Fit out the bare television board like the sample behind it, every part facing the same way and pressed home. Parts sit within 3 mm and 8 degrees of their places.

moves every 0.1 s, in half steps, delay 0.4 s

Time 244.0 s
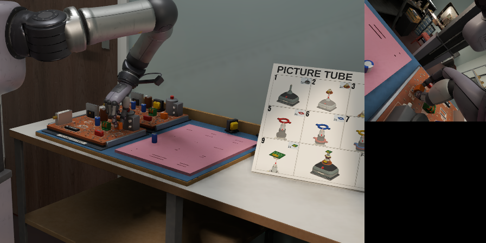C516 R456621651500600500438500422004t513528604i513550605m506538553r492535547e485537613

R499508498498498504500
R497510499498498504500
R498510501498498501500
R497510499
R499510498
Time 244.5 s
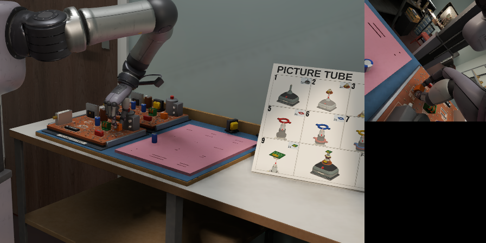C516 R455621651499600500438499422004t513528604i513550605m506538553r492535547e485538613

hold
hold
hold
R497504499t503523491i505477489m500499501
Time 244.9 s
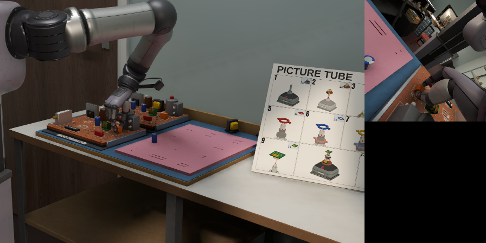C516 R455624651498600498438497421004t513528604i513550605m506538553r492535547e484539614

R497510499t505534481i508466479
R499516498t505537478i508464476
R500520500r499501500
R499522498m500501499
R499524498
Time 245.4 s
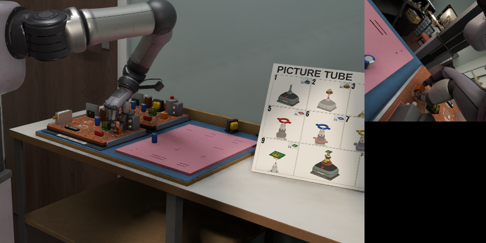C516 R455624651498600498439497421003t513528604i513549605m506538553r492535547e484539615

R499526498r500500499
R499526498
R499526498
R500528500
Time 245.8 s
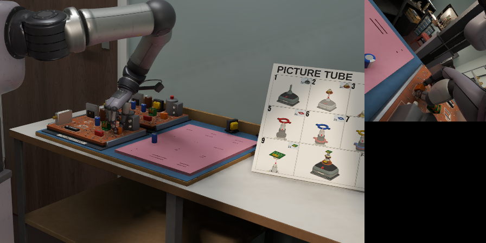C516 R455625651498600499438498421002t513529603i513550605m506538553r491536547e484540615

hold
R502528499
hold
hold
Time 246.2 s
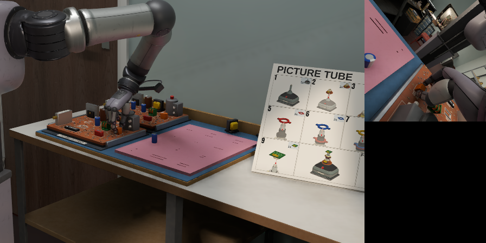C516 R455625651498600499438498421002t513529603i513550605m506538553r491536547e484540615

R499514498t504528486i506470484
R499502498t501510497i502489497
R499502498t500499500i500501500
R500502500t500498500i500502500
Rt500497500i499503500
Rt500497500i499503500
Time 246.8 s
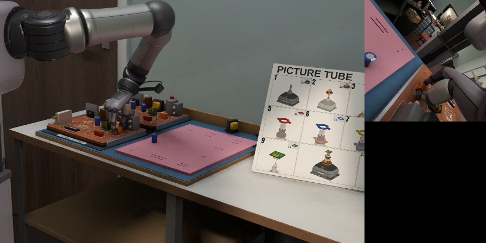C516 R455626651498600499438498421002t512530603i513550605m506538553r491536546e484540615

Rt500494500i499506499m500498503r500499504
Rm500499503
R497500499t501497501i500506500m499500505r500499504
Rt500498501i500501500m499500505r500499505
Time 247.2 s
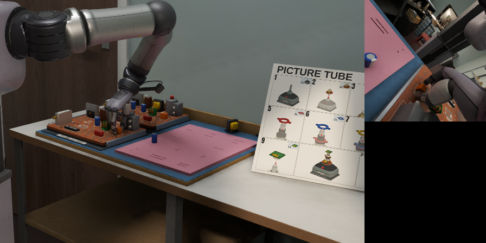C516 R456626651498600498438497421006t512527603i513553606m506538553r491536546e484540615

R499490498m500500505e500492500
R499474498t500498501i500498500m500500502r500499504e502476499
R497456499m500500502e502458499
R497442499t501500500m500500502e502446499
